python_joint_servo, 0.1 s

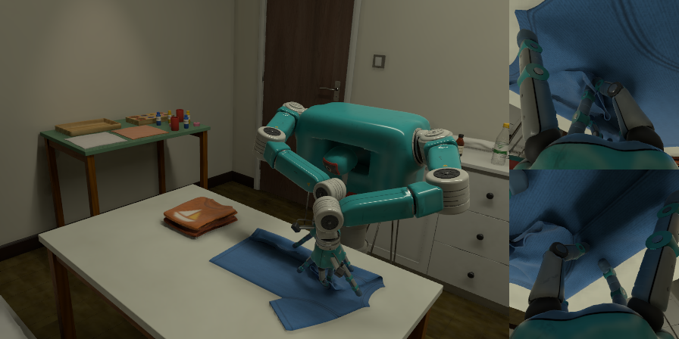R joints 94 0 -86 65 91 -76 -101, 408 122 20, 2 0 -100, -100 -7 -2, 21, tips 0 -18 123, 95 0 110, 0 17 123, -90 0 114. L joints 81 44 -82 80 -83 83 56, 500 197 26, -17 0 -98, 98 10 -17, 0, tips 0 6 125, 86 0 117, 0 -5 128, -85 0 118. Torso joints 372. Base. Camera 1326 646 655, -71 -62 -33, -66 75 3
right.servo_j([1.649, -0.005, -1.509, 1.128, 1.587, -1.331, -1.756])
right.gripper.move(0.021)
right.move_thumb(0.000, -0.018, 0.123)
right.move_index(0.095, 0.000, 0.110)
right.move_middle(0.000, 0.017, 0.123)
right.move_ring(-0.090, 0.000, 0.114)
left.servo_j([1.407, 0.769, -1.424, 1.394, -1.446, 1.453, 0.983])
left.gripper.move(0.000)
left.move_thumb(0.000, 0.006, 0.125)
left.move_index(0.086, 0.000, 0.117)
left.move_middle(0.000, -0.005, 0.128)
left.move_ring(-0.085, 0.000, 0.118)
torso.move(0.372)
base.move(0.000, 0.000, 0.000)

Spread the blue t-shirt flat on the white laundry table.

right.servo_j([1.647, -0.009, -1.510, 1.122, 1.586, -1.329, -1.758])
right.move_thumb(0.000, -0.017, 0.123)
right.move_index(0.097, 0.000, 0.109)
right.move_ring(-0.094, 0.000, 0.111)
left.move_thumb(0.000, -0.013, 0.114)
left.move_index(0.085, 0.000, 0.118)
left.move_middle(0.000, 0.025, 0.109)
